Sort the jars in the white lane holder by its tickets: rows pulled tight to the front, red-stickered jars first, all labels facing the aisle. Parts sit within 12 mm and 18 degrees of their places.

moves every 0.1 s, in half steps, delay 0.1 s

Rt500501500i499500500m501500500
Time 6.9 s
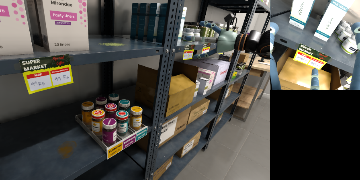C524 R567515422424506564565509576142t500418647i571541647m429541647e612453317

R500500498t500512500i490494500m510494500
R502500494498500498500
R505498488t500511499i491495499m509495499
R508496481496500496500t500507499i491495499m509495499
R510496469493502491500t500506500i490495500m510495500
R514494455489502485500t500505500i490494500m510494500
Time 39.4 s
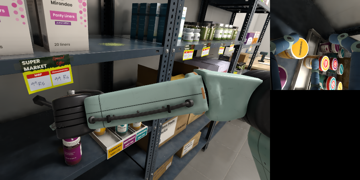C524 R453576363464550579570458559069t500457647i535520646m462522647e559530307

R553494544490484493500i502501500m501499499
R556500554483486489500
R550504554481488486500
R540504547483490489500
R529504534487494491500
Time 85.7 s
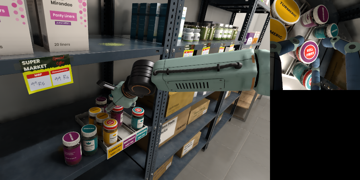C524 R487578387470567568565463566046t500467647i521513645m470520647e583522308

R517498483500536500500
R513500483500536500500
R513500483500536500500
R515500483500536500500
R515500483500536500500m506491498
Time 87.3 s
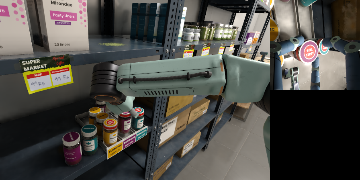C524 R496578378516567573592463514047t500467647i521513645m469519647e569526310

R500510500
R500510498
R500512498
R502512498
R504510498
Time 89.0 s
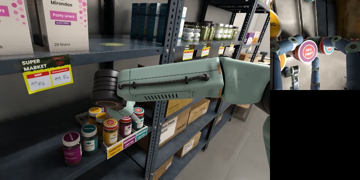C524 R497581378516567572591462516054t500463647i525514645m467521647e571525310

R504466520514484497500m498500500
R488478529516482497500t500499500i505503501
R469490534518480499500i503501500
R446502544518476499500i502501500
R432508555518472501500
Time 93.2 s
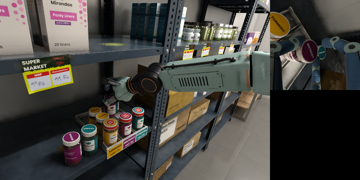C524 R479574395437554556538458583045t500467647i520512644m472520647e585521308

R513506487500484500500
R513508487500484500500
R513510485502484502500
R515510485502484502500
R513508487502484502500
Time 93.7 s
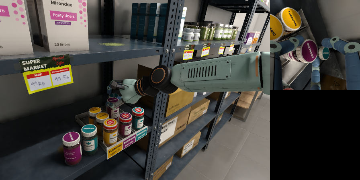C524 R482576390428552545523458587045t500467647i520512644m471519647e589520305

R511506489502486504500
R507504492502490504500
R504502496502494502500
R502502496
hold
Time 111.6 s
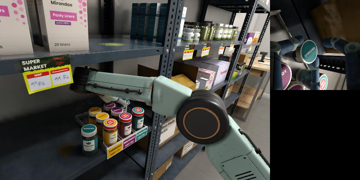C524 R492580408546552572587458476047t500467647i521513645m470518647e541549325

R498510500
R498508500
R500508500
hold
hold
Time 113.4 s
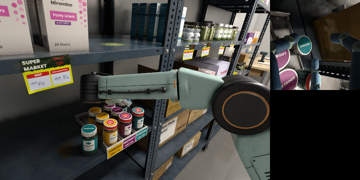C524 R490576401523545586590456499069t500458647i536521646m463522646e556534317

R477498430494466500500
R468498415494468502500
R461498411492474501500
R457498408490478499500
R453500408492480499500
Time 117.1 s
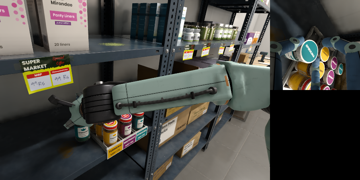C524 R456578366451556567553458574046t500467647i521513645m470520647e570525309

R468494554500462502500
R475496564504468504500
R485496569506476506500
R495498568504484506500
R505498565504488504500
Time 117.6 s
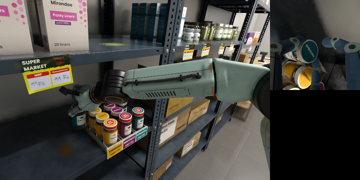C524 R450577381434553554534458584046t500468647i521513645m470520647e569527313

R517498562t500507498m506491498
R526496558
R536498557
R546500556
R554500556500504500500
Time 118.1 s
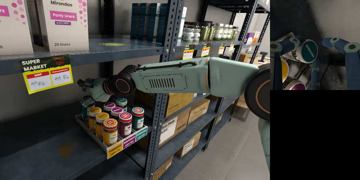C524 R458577399432552551531457585046t500467647i521513645m470519647e571528318

R558500555500506498500
R556500550498506498500
R555500546498508498500
R551502544498508496500
R549502542496506496500
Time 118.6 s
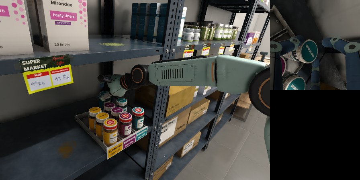C524 R472577411435553554535458583046t500467647i521513645m470519647e574527318

R538500531498506498500
R526500522498504498500
R517500513498502498500
R511500511
R506500504
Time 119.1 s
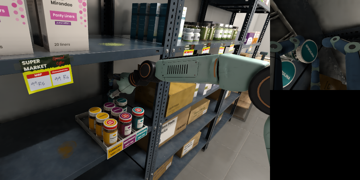C524 R480577418438556555537459583046t500467647i521513645m469519647e575527319

hold
hold
hold
R500504496500500498500
R500510494500500496500
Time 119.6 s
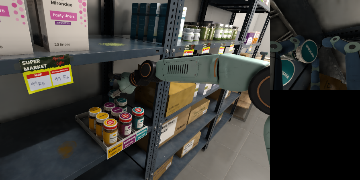C524 R480578418438556555537459583046t500467647i521513645m469519647e575527319

R500514494
R502514498
R504514496
R509512493
R513506487
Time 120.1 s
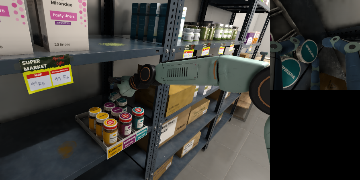C524 R481581416439557555537458583046t500467647i521513645m469519647e576527319

R517502481
R524500476
R528500470
R530500470
R526502474
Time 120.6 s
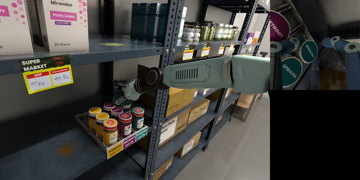C524 R488582409439557556537458583046t500467647i521513645m469519647e582523312

R517504483
R511508489
hold
hold
hold
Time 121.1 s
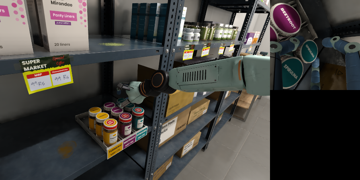C524 R490583407439557555537458583046t500468647i521513645m470519647e584522310

Rt500505498m505493498
R500498500t500502500m502498500
R500496500t500499500i501501500m499501500
R500496500t500497500i503502500m497502500
R502490498t500495500i505503501m496502500
R506480496498502498500t500489499i513507501m491504499
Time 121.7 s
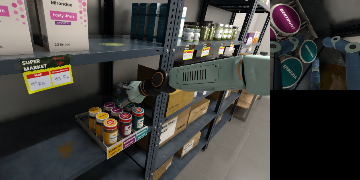C524 R490582406439557555537458583053t500464647i524514645m467521647e584522310

R517464493496506496500t500492499i512507501m494502499
R527454488494508494500t500496499i510505501m498500500
R530454476492508493500i505503501
R527462464492506493500t500501500
R526472446494502494500m501499500
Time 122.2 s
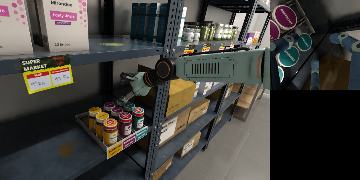C524 R497571401446563556539460583070t500457646i536521647m463522647e590520303

R529482430496496496500i501500500
R542490421496490498500
R554498422498486498500
R564504427498482498500
R569508435498480500500
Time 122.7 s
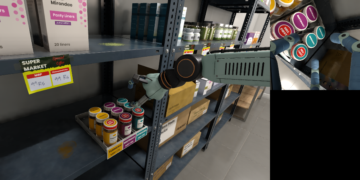C524 R508569383443565550532461586069t500457646i537521647m463522647e602518291

R575510442500478500500
R577510444500478500500
R568508451500480500500
R555506462500484500500
R540506473500488500500
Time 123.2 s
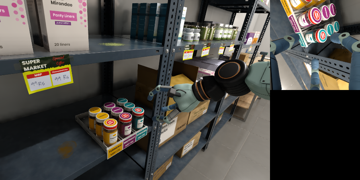C524 R527571366433564538514461591069t500457646i537521647m463522647e608521265

R527504484498492500500
R513502493
hold
hold
hold
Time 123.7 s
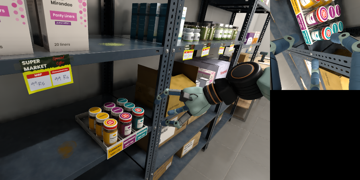C524 R531572363432564535511461592069t500457646i537521647m463522647e606522261

hold
hold
hold
hold
hold
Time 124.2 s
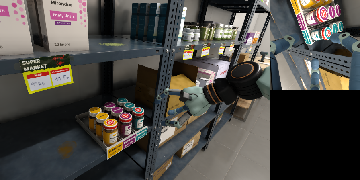C524 R531572363432564535511461592069t500457646i537521647m463522647e606522261

done
